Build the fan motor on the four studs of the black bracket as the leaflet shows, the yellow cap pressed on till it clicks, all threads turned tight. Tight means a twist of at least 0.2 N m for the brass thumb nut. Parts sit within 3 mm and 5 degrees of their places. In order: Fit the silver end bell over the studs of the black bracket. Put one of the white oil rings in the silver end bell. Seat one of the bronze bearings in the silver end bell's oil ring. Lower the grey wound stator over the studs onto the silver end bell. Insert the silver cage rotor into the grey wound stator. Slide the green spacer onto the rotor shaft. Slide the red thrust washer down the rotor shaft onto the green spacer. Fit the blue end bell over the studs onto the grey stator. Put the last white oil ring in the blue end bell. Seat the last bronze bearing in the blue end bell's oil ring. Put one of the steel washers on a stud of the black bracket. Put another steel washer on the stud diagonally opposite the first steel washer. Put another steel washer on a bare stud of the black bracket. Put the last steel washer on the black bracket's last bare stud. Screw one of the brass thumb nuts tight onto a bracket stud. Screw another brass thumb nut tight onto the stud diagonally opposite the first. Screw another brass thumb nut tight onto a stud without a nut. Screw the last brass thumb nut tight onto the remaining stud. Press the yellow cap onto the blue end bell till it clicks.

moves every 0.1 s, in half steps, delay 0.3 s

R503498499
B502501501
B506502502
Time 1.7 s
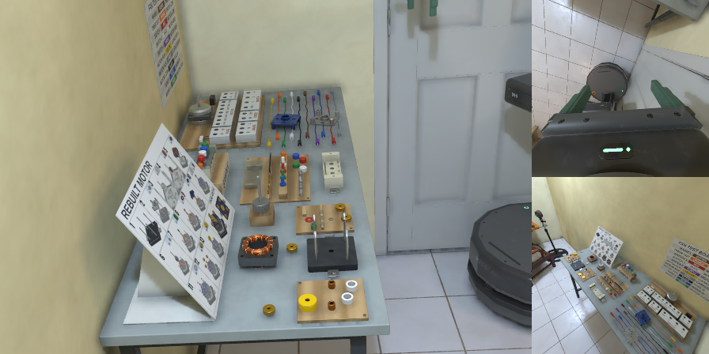C528 R610624739500600500461500592110e697538727

B512504504
B519506506
B525509509
B531511511
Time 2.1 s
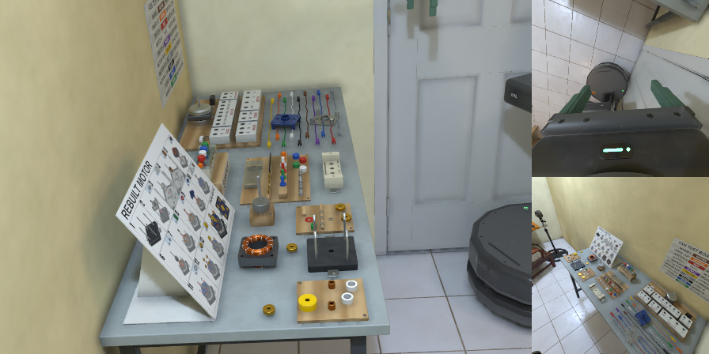C528 R609624738500600500460500592110e697538726

R499500497 B536512512
B541514514
B546516516
B550518517
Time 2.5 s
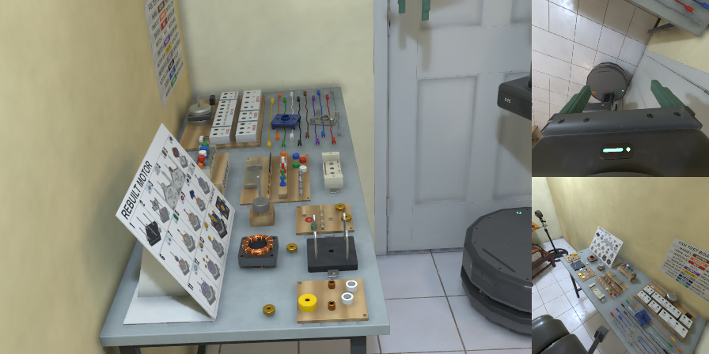C528 R599624725500600500458500591110e689538717

B554519519
B557520520
B560521521
B563522522
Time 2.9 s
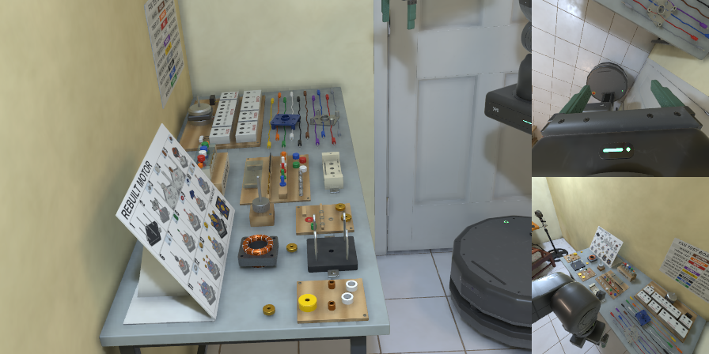C528 R583624703500600500453500588110e674538700

B565523522
B566524523
B567524523
B567524523
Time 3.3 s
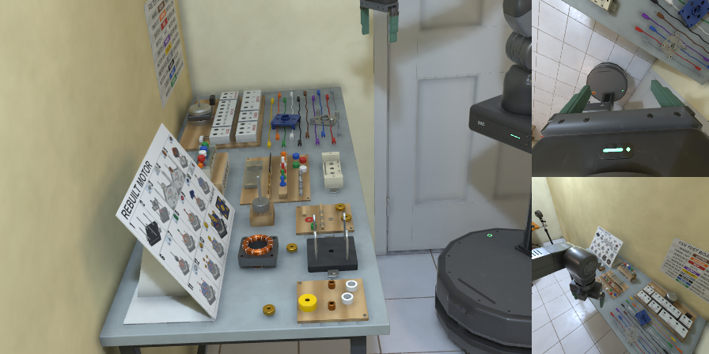C528 R564624673500600500447500585110e655538677

B566523523
B565523523
B564523522
B562522521
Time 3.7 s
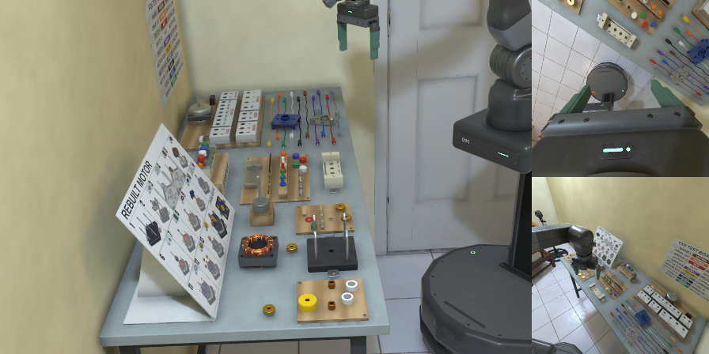C528 R546624639500600500442500581110e636538650

B559521520
B555520519
B552518518
B548517517
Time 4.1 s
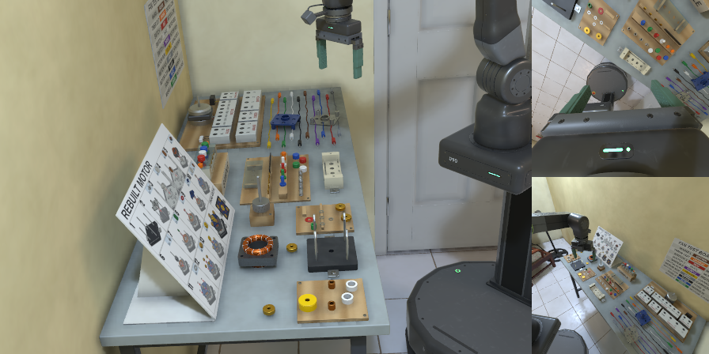C528 R531624606500600500436500577110e620538622

B543515515
B538513513
B533511512
B528510510
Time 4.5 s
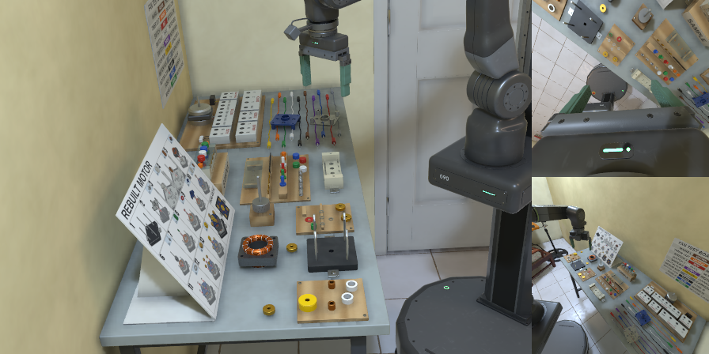C528 R521624578500600500432500573110e609538599

B522508508
B516505505
B510503503
hold
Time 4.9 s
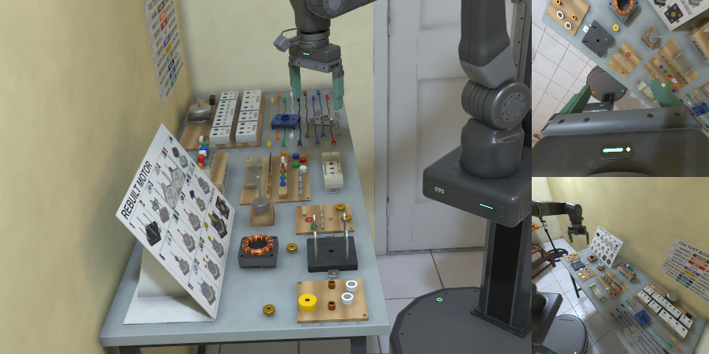C528 R515624561500600500430500571110e602538583

hold
hold
R503506523500504500460
R506516545500510500460
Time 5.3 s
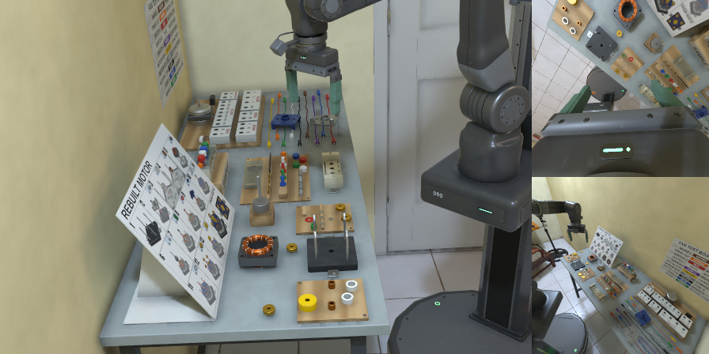C528 R514624557500600500429500570110e600538578

R509524572500514500460
R513530593500516500500
R513534605500520500460
R514536610502522501460
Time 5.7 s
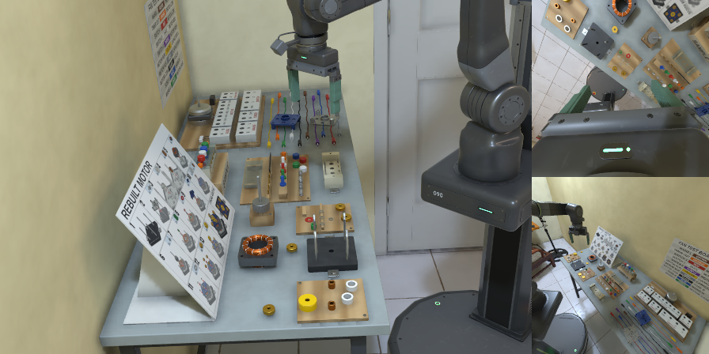C528 R515627564500600500433500574110e600537580

R514538615502522501472
R514538615502522501500
R514538615502522501500
R514536615503522499500
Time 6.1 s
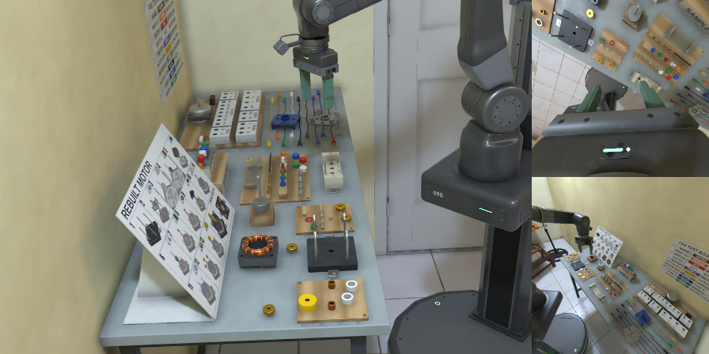C528 R517635588500600500445500583070e601537585

R514538615501522498500
R512538614500522500500
R512538614502522501500
R512538614503522499500
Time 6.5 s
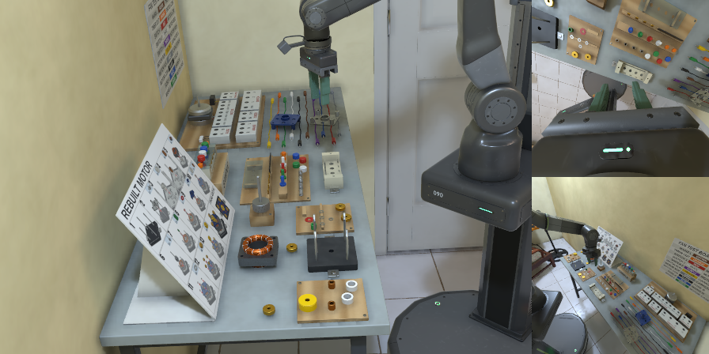C528 R520643613500600500460501592042e597538590

R512538614503522499500
R512538614502522501500
R514536615502522501500
R514538615503522499500
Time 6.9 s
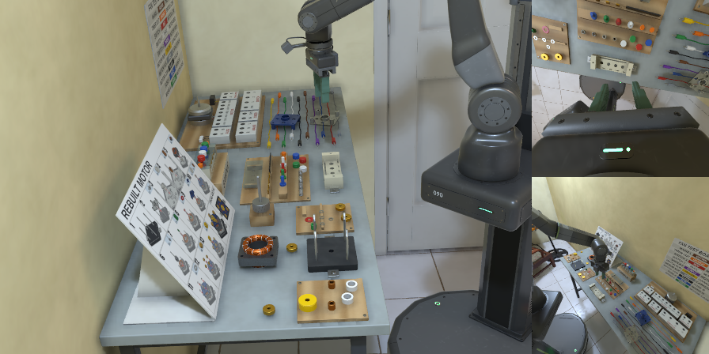C528 R523652639500600499476501597042e589540599

R512538614503522499500
R510538613502522501500
R512538614502522501500
R512538614500522500500
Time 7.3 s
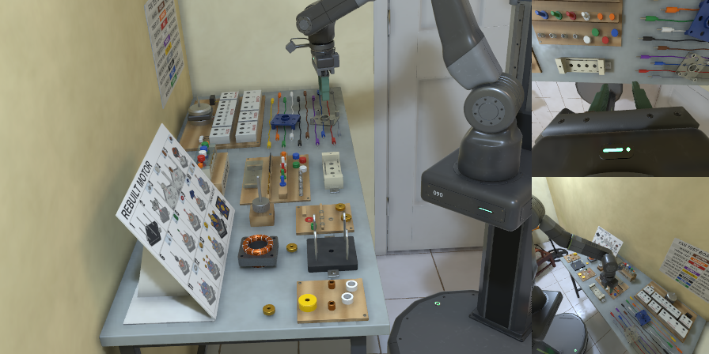C528 R525661665500600500493500600042e581546612

R512536614500522500500
R512536614503522499500
R510538613503522499500
R511538608502522501500
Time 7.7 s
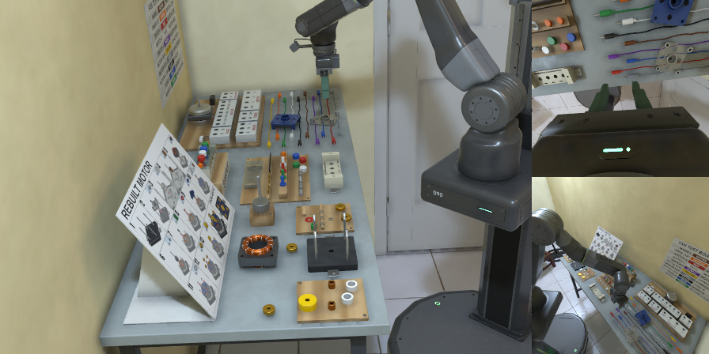C528 R528669690500600499510501599042e574555628

R510534601502520501500
R511528588502518501500
R508520562502514501500
R504512537501508498500
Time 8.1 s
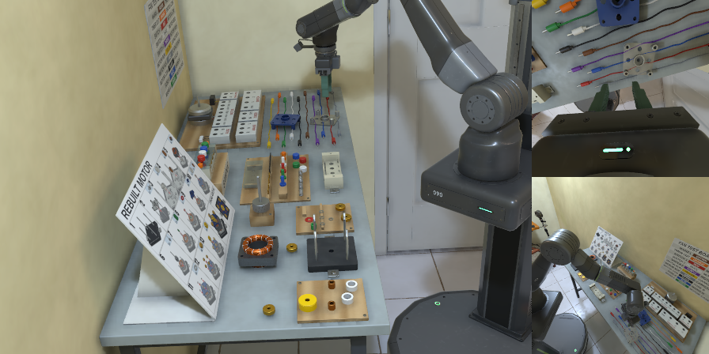C528 R531678716500600499527501596042e570567646

R501504519
R500502507502502501500
hold
hold
